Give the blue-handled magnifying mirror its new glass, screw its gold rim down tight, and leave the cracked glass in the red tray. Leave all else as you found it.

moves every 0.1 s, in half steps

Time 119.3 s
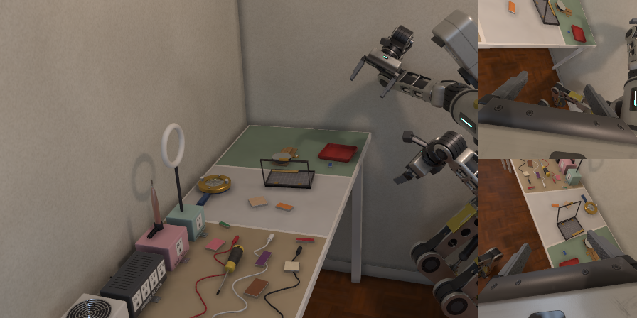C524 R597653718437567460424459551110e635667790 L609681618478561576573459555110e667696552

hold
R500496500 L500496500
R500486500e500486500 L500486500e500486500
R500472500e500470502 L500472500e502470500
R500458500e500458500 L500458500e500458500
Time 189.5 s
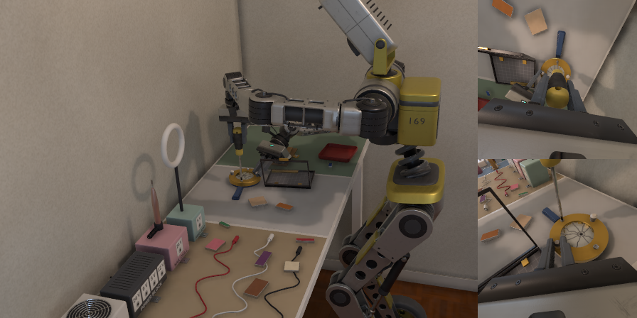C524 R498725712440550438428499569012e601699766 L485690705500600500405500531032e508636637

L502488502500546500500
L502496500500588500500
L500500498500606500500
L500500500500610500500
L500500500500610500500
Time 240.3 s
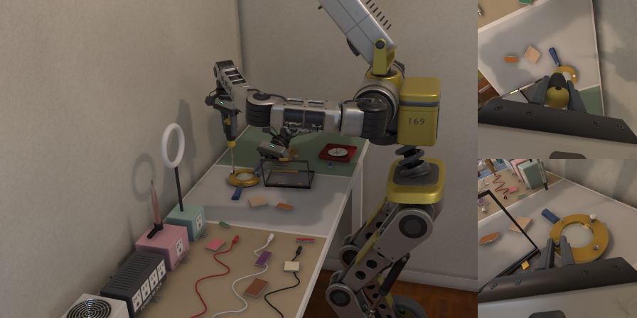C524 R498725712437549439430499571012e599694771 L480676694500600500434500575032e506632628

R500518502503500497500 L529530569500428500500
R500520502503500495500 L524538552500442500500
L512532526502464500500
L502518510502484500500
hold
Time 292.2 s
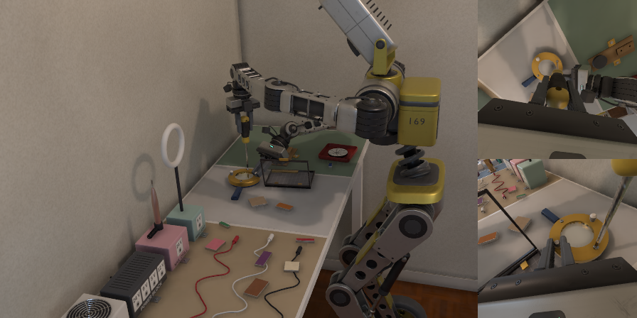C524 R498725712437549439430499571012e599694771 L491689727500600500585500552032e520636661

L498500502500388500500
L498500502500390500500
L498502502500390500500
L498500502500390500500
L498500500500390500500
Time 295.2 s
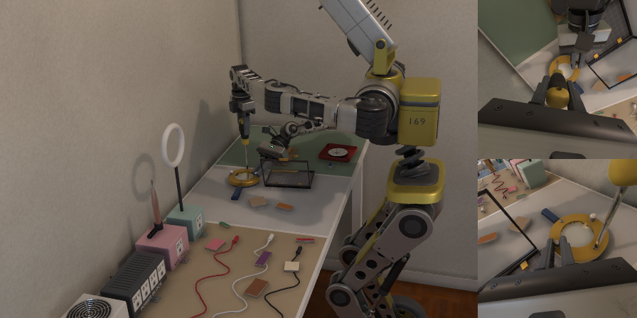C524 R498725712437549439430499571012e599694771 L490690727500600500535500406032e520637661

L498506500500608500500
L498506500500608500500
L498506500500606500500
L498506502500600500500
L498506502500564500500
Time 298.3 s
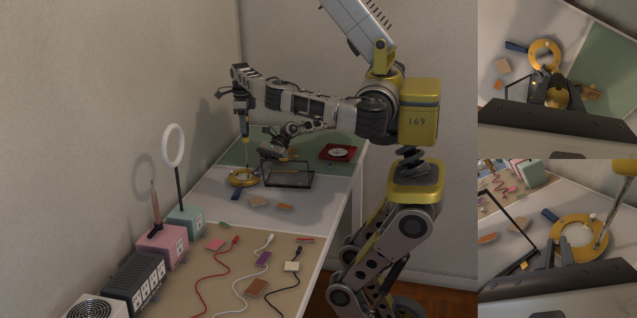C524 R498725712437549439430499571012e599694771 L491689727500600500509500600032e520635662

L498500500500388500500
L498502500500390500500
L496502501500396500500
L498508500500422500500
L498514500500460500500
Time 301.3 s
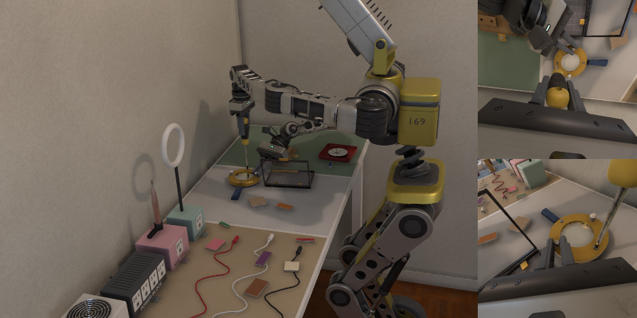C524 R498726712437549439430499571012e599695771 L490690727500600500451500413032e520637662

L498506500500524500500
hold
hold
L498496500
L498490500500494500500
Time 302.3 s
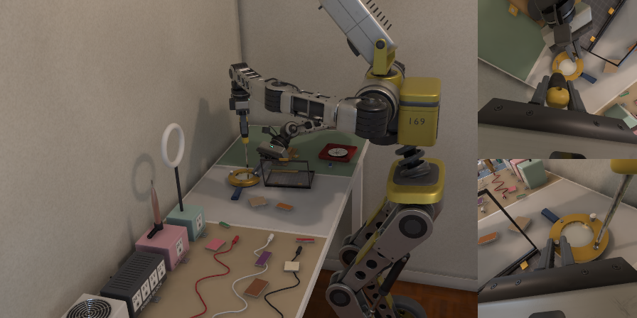C524 R498725712437549439430499571012e599694771 L490689727501600500514500401032e520636662

L500500500500390500500
L500500500500390500500
L500502500500388500500
L500502500500388500500
L500500500500390500500
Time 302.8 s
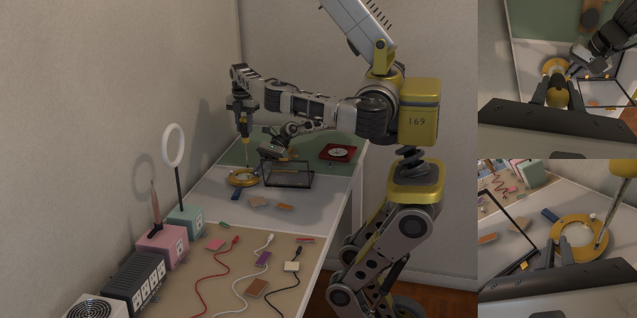C524 R498725712437549439430499571012e599694771 L490689727500600500592500462032e520636661

L500500500500390500500
L500500502500388500500
L500500502500388500500
L500500502500390500500
L498502502500390500500
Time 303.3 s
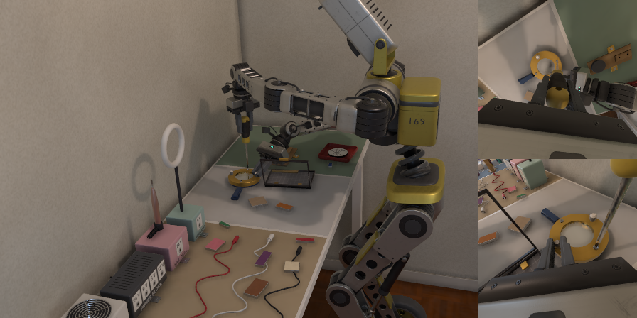C524 R498726712437549439430499571012e599694771 L491689727500600500580500561032e520636661

L498502502500390500500
L498500502500388500500
L498500502500388500500
L498500500500390500500
L498500500500390500500
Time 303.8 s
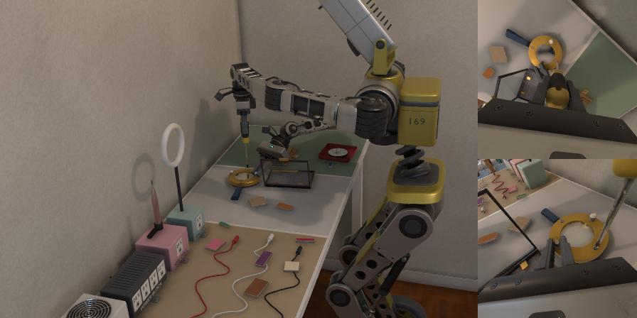C524 R498726712437549439430499571012e599694771 L491689727500600500488500599032e520635662

L498500500500388500500
L498504502500394498500
L498512502500422498500
L498520500500462500500
L500516498500524500500
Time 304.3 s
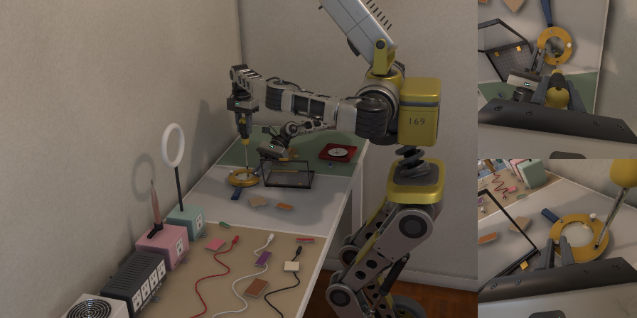C524 R498726712437549439430499571012e599694771 L490690727500600500422500562032e521636662

L500512500500578500500
L500512500500604500500
L500512500500608500500
L500512500500610498500
L500512500500610498500
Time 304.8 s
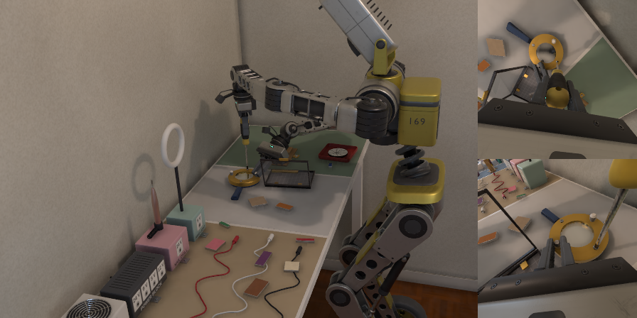C524 R498726712437549439430499571012e599694771 L491690727500600500497500600032e520636662

L500512500500610500500
L500512500500610500500
L500512498500610498500
L498512498500610498500
L498512498500610498500
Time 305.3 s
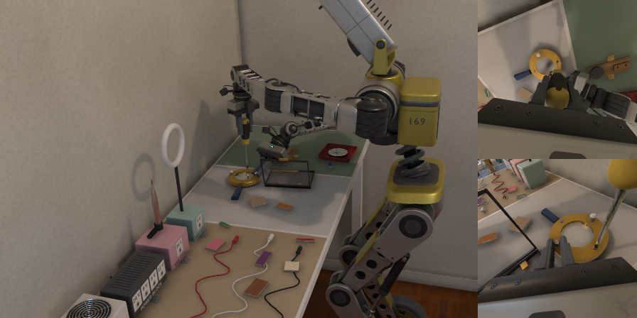C524 R498726712437549439430499571012e599695771 L491690727500600500583500556032e520637661

L500512500500610498500
L500512500500610498500
L498512498500612498500
L498512498500612498500
L498512498500610498500
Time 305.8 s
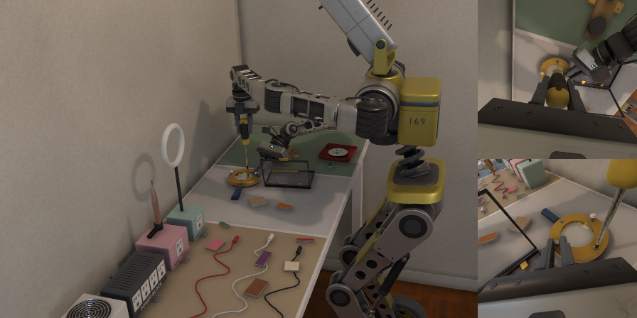C524 R498726712437549439430499572012e599695771 L490690727500600500592500460032e519637661

L498512500500612498500
L498512500500612498500
L500512500500612500500
L500512500500606500500
L498512500500568498500
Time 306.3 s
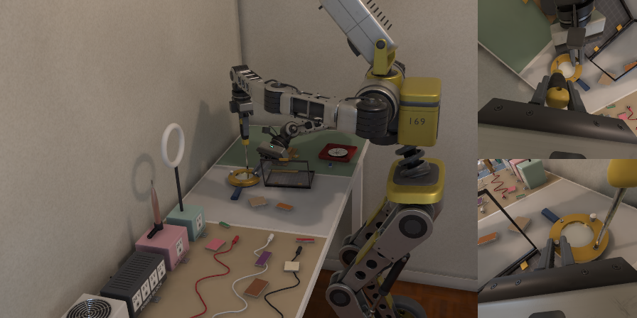C524 R497726712437549440430499572012e599695771 L490690727500600501518501402032e519637661

L498512500498528498500
hold
hold
L500506498500492500500
L500498498498480500500
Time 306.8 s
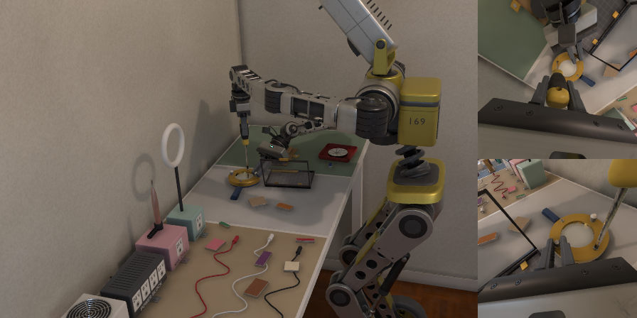C524 R497726712437549440430499572012e599695771 L490690727500600501511501401032e519637661

L498480500498484500500
L498462500500494500500
L490458502504494501500
R504514499 L477464505509484502500
R504504499502500498500 L460470506522462506500
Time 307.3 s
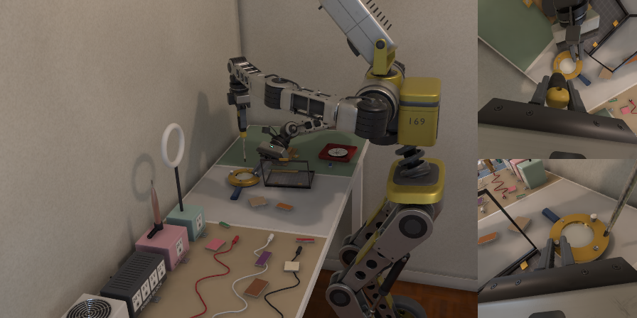C524 R497726712437549439430499571012e599695771 L488682727499600503524503403032e520633661

R502492500500500500500 L452474504535444509500
R495470497 L454474496542434507500
R482450494500502500500 L465476491547432502500
R460456486500504502500 L475482487550432495500
R442470476498504502500 L480484482551434491500
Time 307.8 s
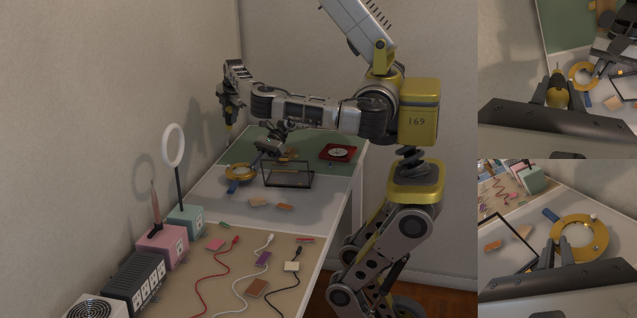C524 R493718710437550441431499573012e595693771 L477676726483592537572537441032e508633638

R431486472498504500500 L483484479552438487500
R429496474500506502500 L489484478555442482500
R431508474500506502500 L493486477558444477500e493524409
R435520475500506502500 L496486474560448473500e498534415
R453532483e474498473 L502486473561452470500e505548419
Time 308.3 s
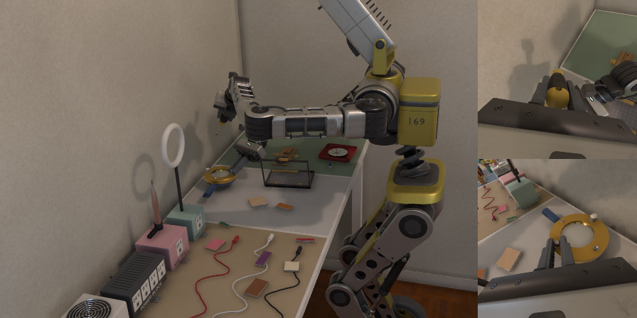C524 R475719703434549443434500576012e578694759 L474671720469568567594534509032e505640613

R472536492500504502500e483508471 L508486472562456466500e510560424
R487530499 L514486470566462463500e519570426
R498520498 L518486470565468461500e527584435
L526488470561474462500e534590448
R502504500500500500521 L531488473554480466500
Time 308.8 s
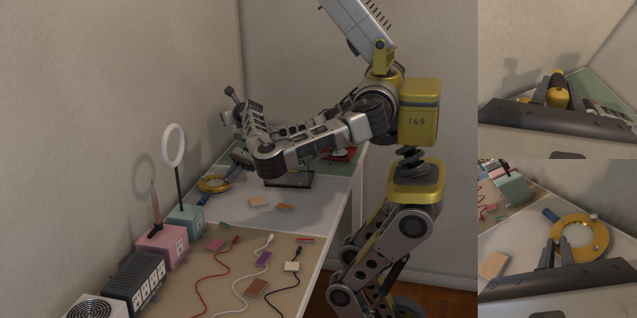C524 R471725702433549444436499577012e576695755 L478668712460534585587484547032e511660594

L530492479538486477500
R500500500 L524496487524492487500
L513498493511498494500
L503500497503500497500
hold
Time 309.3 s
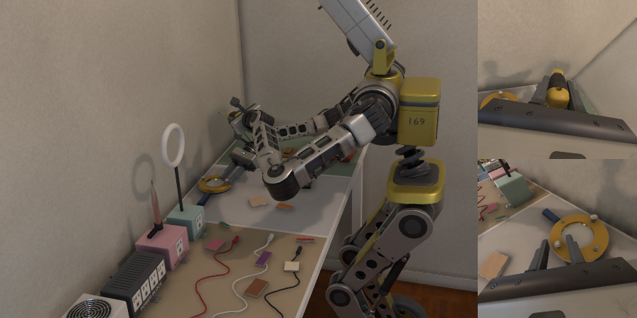C524 R471725702433549444436499577033e576695755 L483667708458521588580463547032e516671590

R502498502
R510486508
R520470516498502498500
R533444528483510489500
R541422538467518479524
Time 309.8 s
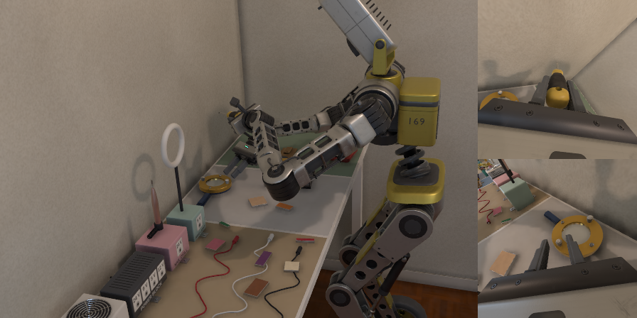C524 R475718705433549444438505579033e580694760 L483667708458521588580463547032e516671590

R542408542452526467500
R541404540443530461500
R539402541438532458500
R538400541435532455500
R535398539432532451500
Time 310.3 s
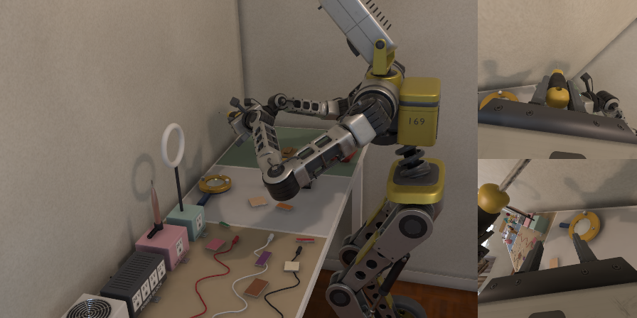C524 R486692717432541439473563573057e589691770 L483667708458521588580463547032e516671590

R532400536430530450500
R527402531429530448500
R520408526431528445500
R511428514436524450500
R500448502446520458500
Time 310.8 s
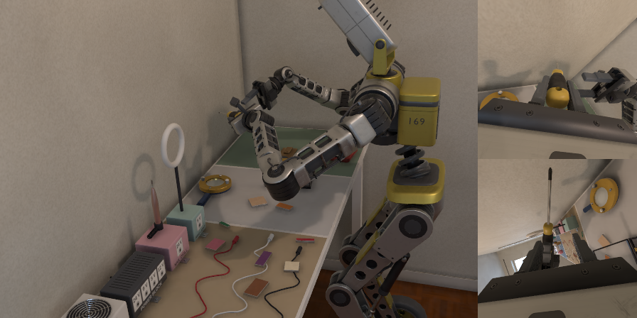C524 R493667724433533434527594519057e590687775 L483667708458521588580463547032e516671590

R492472491463512469500
R487490488478508482500
R490500492490504492500
hold
hold
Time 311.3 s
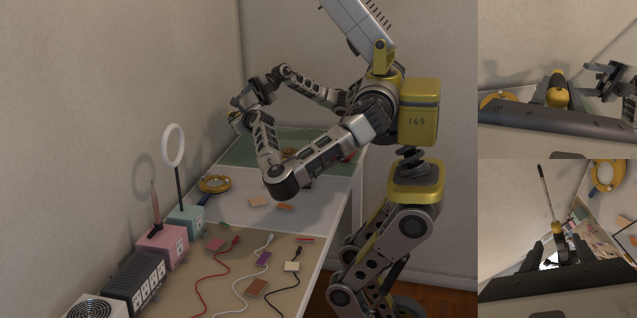C524 R491663723433530432542591498057e587686774 L483667708458521588580463547032e516671590

hold
hold
hold
L502500502
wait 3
R490506490
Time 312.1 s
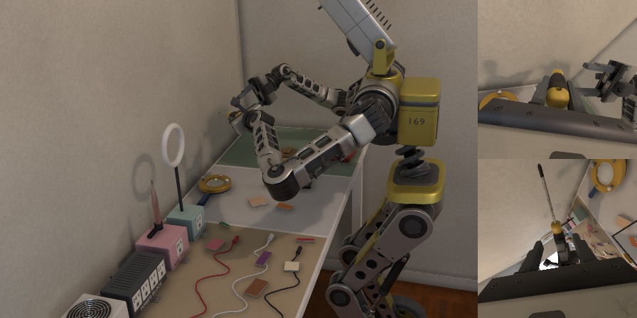C524 R491663723433530432542591499057e587686774 L484667708458521588580463547032e516671590

R478510476
R465514462
R458518456
R463518461
R474512473
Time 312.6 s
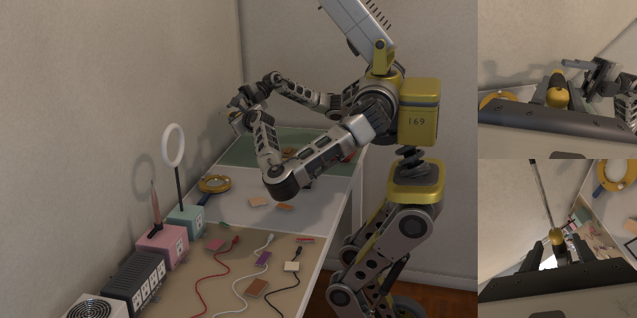C524 R481668713433530432542591499057e579687768 L483667708458521588580463547032e516671590

R482508483
R490504490498500500460
R495502495498500500460
R500502498500500500460
R500500500
L502498500500500500512
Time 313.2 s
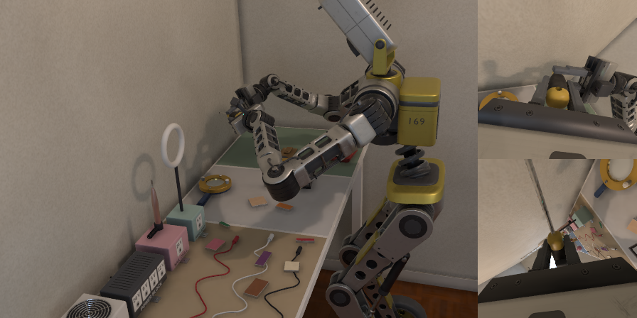C524 R479669711433529432542591498025e577687765 L483667708458521588580463547032e516671590

hold
hold
hold
L500502500498500498500
L500502500492504493500
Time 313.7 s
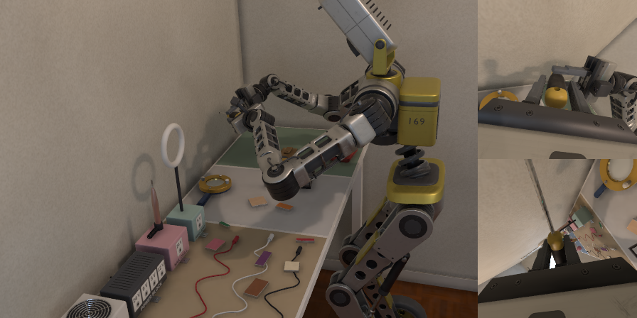C524 R479669711433530432542591498025e577687765 L484667708459523588580463547044e516671590

L500502500485508489500
L500504500473514481500
L502506498463518473500
L503504495459520470500
L507502494456522468500
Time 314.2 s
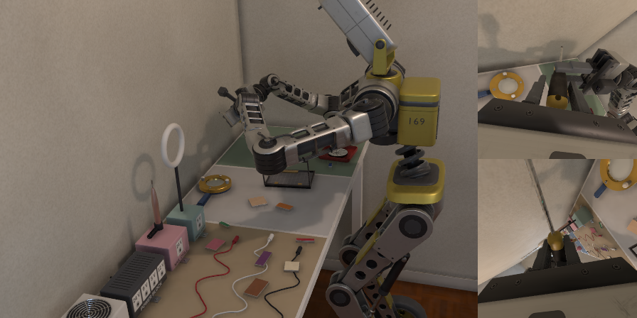C524 R479669711433530432542591498025e577687765 L484668708480555581579460547044e510653593

L507502494456524468500
L507502494458524468500
L509500494458524468500
L509498492458522468500
L507496492462518474500
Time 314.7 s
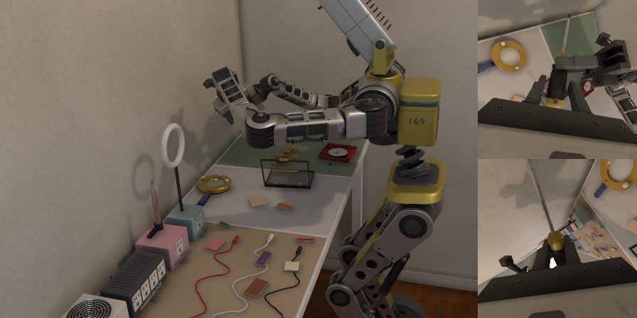C524 R479669711433530432542591498025e577687765 L485667706516583554577455546044e505641610

L504498491469516478500
L503498493476512483500
L501498496483508487460
L502498498492504493460
L502500500498500498469
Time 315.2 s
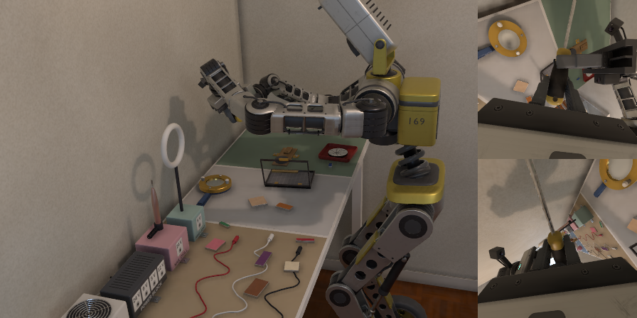C524 R479669711433530432543590497025e577687765 L486667705529588538575454547031e505636623

hold
R498500500502500502527
hold
hold
hold
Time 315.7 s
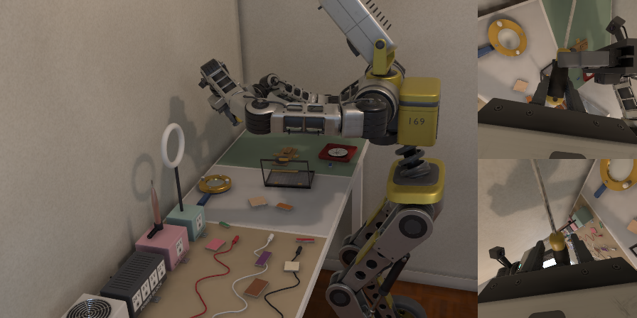C524 R479669711433530432542591498052e577687765 L486667705530588538575454548031e505636624

R504500501
R515494513
R526488527
R540482543
R548478551 L499498496498498500500
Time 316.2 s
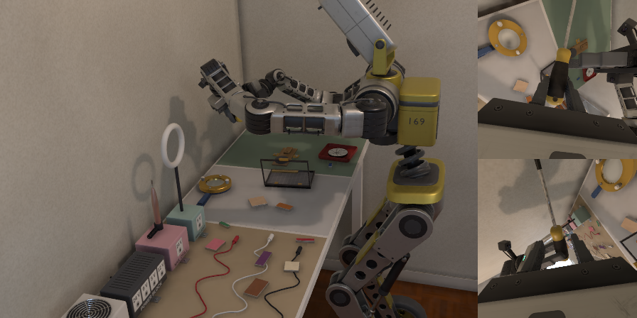C524 R486666718433530432542591498052e581687770 L486667705529588538575454548031e505636624

R542482542 L499496484491486498500
R526490525 L499494465481470496500
R510496510 L497506427470452494500
L495520391462438494500
L495532374464432495500
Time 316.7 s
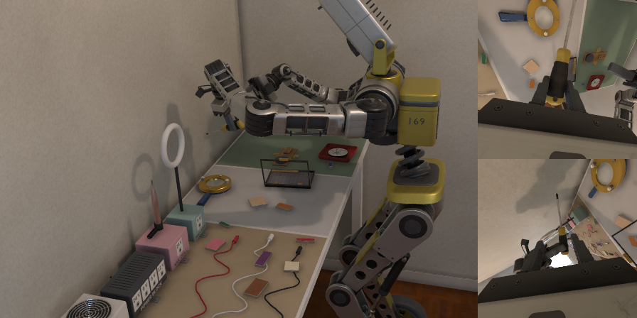C524 R491664723433530432542591498052e587686774 L485669686520595525546468583031e505633612

L497540374467434499500
L498546376469436500500
L496546376470438502500e527496414
L496548378473440506500
L497550380475440509500
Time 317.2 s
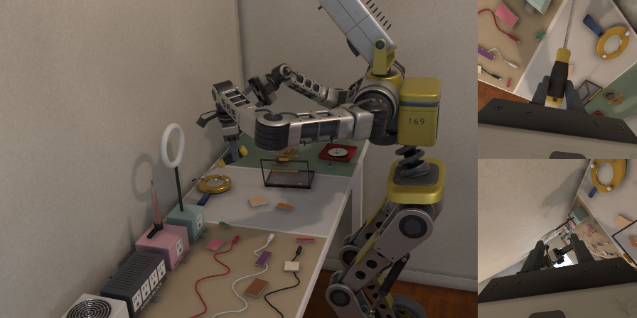C524 R491664723433530432542591498052e587686774 L484682652507600506490494599031e511634587

L495554382478440511500
L495556382480440512500
L495558384483440514500
L496560386483440516500
L496564388483440518500
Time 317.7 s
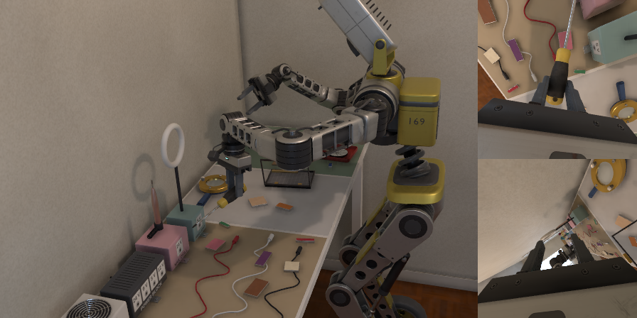C524 R491664723433530432542591498052e587686774 L483698620495599489437505577031e523639567

L497568390484442522500
L498572394487442523500
L497578402489442525500
L496584423491448526500
L496586446493456524500e505514497
